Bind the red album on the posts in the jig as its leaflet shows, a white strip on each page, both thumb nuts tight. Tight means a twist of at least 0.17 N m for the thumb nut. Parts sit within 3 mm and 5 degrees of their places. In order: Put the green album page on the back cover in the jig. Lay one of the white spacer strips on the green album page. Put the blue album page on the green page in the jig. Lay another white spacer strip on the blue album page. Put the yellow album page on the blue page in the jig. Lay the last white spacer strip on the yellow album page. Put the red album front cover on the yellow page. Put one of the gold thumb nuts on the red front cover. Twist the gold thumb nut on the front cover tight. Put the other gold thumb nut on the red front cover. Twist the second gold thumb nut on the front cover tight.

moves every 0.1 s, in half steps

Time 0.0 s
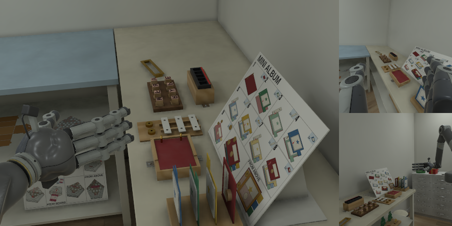C531 R452616436541507591591490459152t500408676i530590678m500590678r470590678e398518393

hold
Ri500503499r500503499
Ri500513494r500513494
Ri500520490r500520490
Ri500528483r500528483
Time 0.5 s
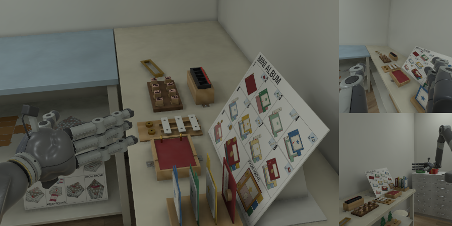C531 R452616436541507591591490459152t500408676i530606671m500590678r470606671e398518393

Ri500522485r500522485
Ri500512491r500512491
Ri500506495r500506495
hold
hold
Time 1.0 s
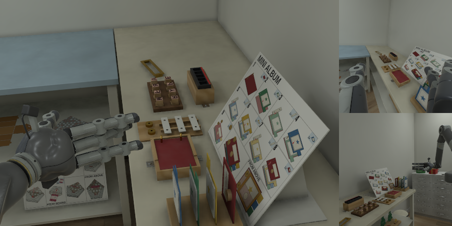C531 R452616436542507591591490459152t500407676i530623659m500590678r470623659e398518393

Ri500502498r500502498
R499498502500498500500
R498496506498496499500
R495494509497496497500i500503497r500503497e490494499
R494492513497494497500i500503497r500503497e485492495
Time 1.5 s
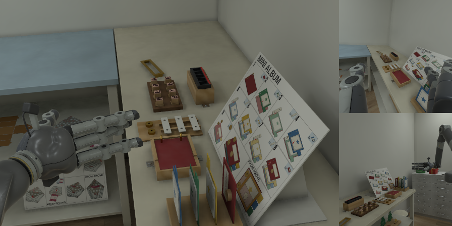C531 R452616437540508592592489461152t500407676i530622659m500590678r470622659e398517393

R492490512497490497500e484490497
R491488514495488496500e480488498
R492488519493488496500e475486499
R490488520489486495500e473484500
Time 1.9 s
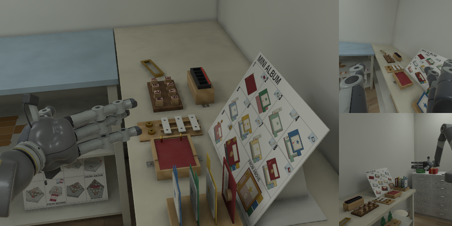C531 R450613441532510594594485469152t500407676i530622659m500590678r470622659e393515392

R488486519487484494500e470482503
R488486519485484493500e469480505
R488488517483484493500e467480506
R489490515481482492500e465480506
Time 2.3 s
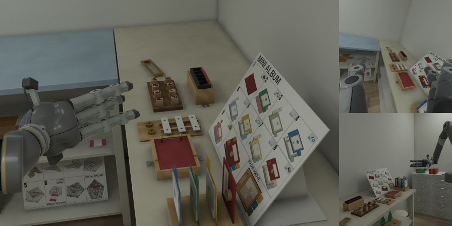C531 R447611445522520596596478483152t500407676i530622659m500590678r470622659e386511393

R489490515478482491500e462480509
R491492514474484490500e460478515
R493494510472484489500e461478517
R496496507470484489500e462478520
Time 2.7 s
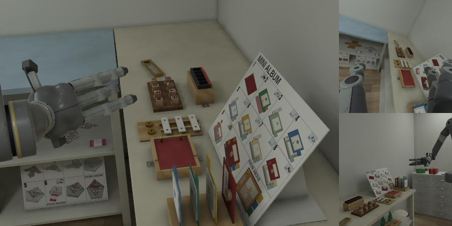C531 R445609448511536592595469500152t500407676i530622659m500590678r470622659e378506396

R499498502468486488500e463478524
R504498499466488487500e462480528
R507500498465488485500e463482531
R512500495465490485500e467482534
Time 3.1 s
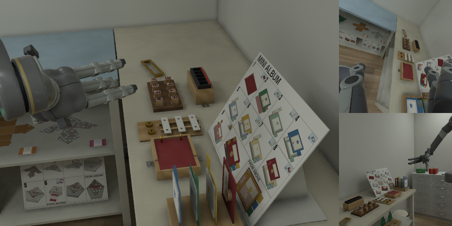C531 R445610448507558581591463519152t500407676i530622659m500590678r470622659e370502402

R517500493465492485500e468482536
R519498491463492484500e471484539
R522498490463492484500e472484542
R526496489464494482500e476486543
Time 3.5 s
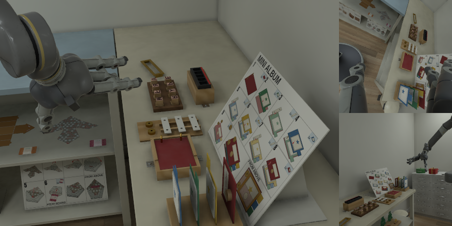C531 R450610445510577563585460535152t500407676i530622659m500590678r470622659e364498410

R530494490465494483500e478488543
R530494490465494483500e482490545
R531494493467494484500e486492546
R533494496470496482500e488492545
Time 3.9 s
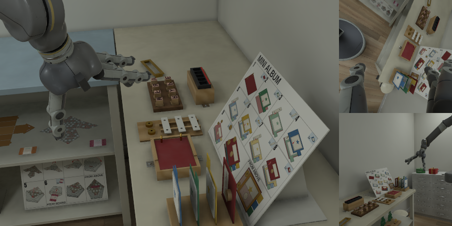C531 R456609443518589542578461549152t500407676i530622659m500590678r470622659e360496419

R532492497474496483500e491494543
R530492499475496486500e494496540
R529494503477496487500e496498539
R528494504479496487500e498498535
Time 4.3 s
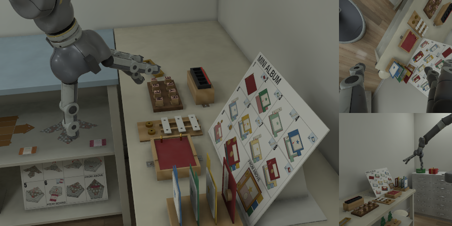C531 R463608442527593525572463559152t500407676i530622659m500590678r470622659e358495427

R526494504483494488500
R524496505485494489500
R521498507486496490500e502500520
R519498506490498493500e502500513
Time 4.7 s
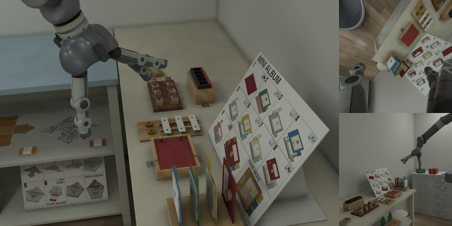C531 R468607443534593515566466566152t500407676i530622659m500590678r470622659e359495433

R513498504494498494500e503502511
R512498502494498494500e501500511
R506498506e500500506
Re501500503
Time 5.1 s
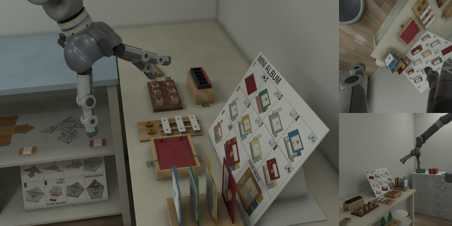C531 R471606444536592511564466569152t500407676i530622659m500590678r470622659e359495436

R503500499498500499500
hold
hold
hold
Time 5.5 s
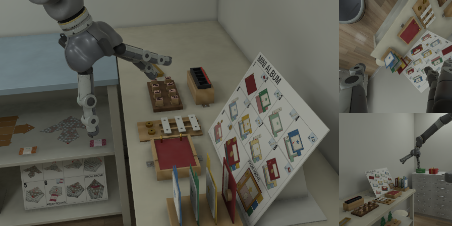C531 R471606444537592510564467569152t500407676i530622659m500590678r470622659e359495436

hold
R498500499500498500500
R494502498
R493502496499496502500
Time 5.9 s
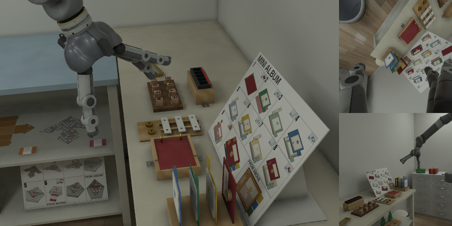C531 R471607444537592511564467570152t500407676i530622659m500590678r470622659e359495434

R490502493497494503500
R489504495497492503500
R488504492497492501500
R487504488495492503500
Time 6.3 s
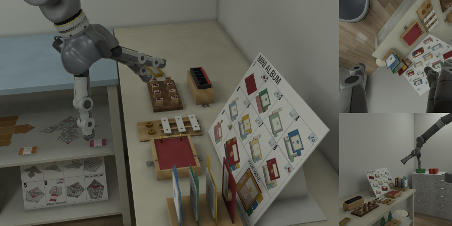C531 R468607442534593511560469574152t500407676i530622659m500590678r470622659e358495429

R486504485495490503500
R485506489493488502500e495504455
R483506486493486502500e495506448
R484506483493484502500e496506451
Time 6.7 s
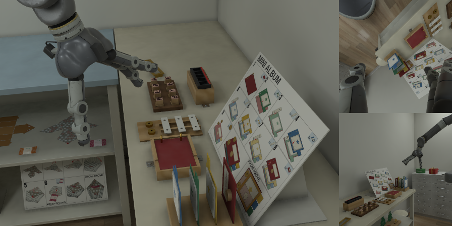C531 R465609439532594510553474580152t500407676i530622659m500590678r470622659e357496420

R487506481492484500500e496508446
R488506484492484500500e496510444
R491506481492484500500e497514443
R494506479490484497500e498516439
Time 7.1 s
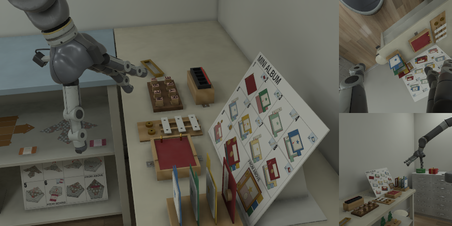C531 R462610435531595508542479588152t500407676i530622659m500590678r470622659e356498407

R496506480491482495500e499518437
R500504481492482493500e499522437
R504504480490482493500e501526437
R508502481488482490500e502528438
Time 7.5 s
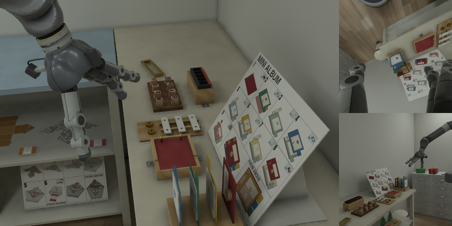C531 R462611431535594506529483594152t500407676i530622659m500590678r470622659e356503393

R511502485489482488500e503532436
R513500485491484487500e502534438
R519498487492484485500e502538440
R522496490491484482500e504540440
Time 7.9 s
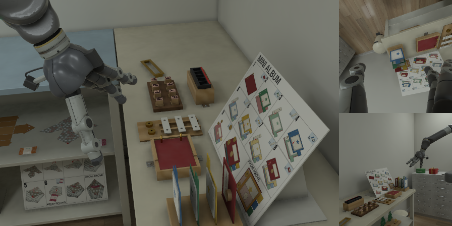C531 R466611427543590505514488598152t500407676i530622659m500590678r470622659e357511378

R523494493491484482500e505542443
R525490495493486481500e505542445
R526488496494488479500e506546447
R528486498494488477500e505546451
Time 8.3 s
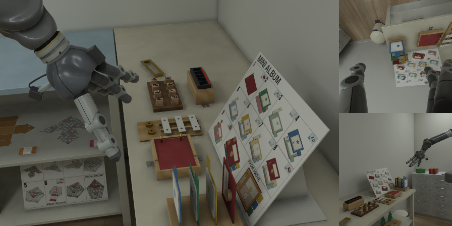C531 R471609426555584505502493600152t500407676i530622659m500590678r470622659e358521366

R529484501496488478500e506548454
R529480503496490478500e507548456
R526478504498492479500e506548460
R524478503498492479500e505546464
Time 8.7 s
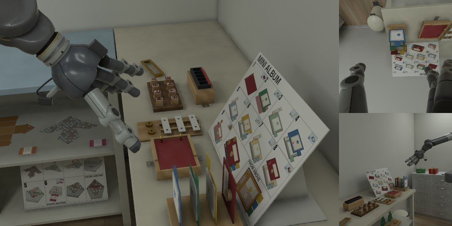C531 R478605426567574508493496600152t500407676i530622659m500590678r470622659e360531356

R522478505498492479500e506544466
R522478505500494479500e507544471
R519476506500496479500e506542475
R517478505500496481500e507540477
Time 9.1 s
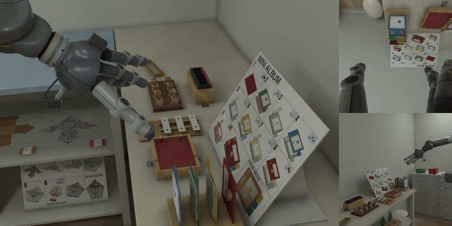C531 R483599427577563511487498599152t500407676i530622659m500590678r470622659e361541350

R515478505501496484500e506534481
R513480504500496485500e505532483
R510482503500498487500e505530485
R508484502502498488500
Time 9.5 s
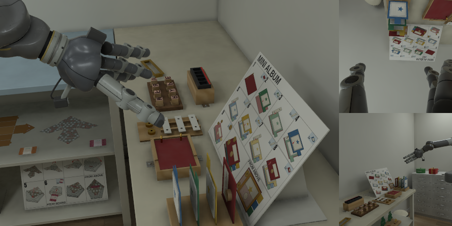C531 R486595428583554513485499599152t500407676i530622659m500590678r470622659e363548346

R508488502503498490500
R506490502502500494500
R503494503499500496500
Re504510495
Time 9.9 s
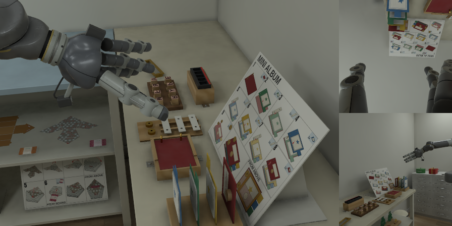C531 R487592429586550514484499599152t500407676i530622659m500590678r470622659e363550345

hold
hold
R500500500
hold
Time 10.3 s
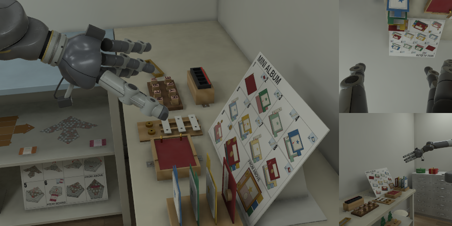C531 R487592429586549514484500599152t500407676i530622659m500590678r470622659e363551345

hold
R500508500e498508499
R500520500e498520499
R500530500e498532499
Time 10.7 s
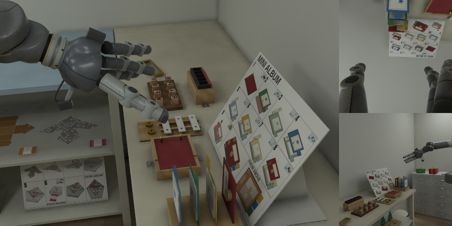C531 R487595429586549514484500599152t500407676i530622659m500590678r470622659e363553345

R500538500e498540499
R500548500e501546498
R500554500e501548498
R500550500e501546498
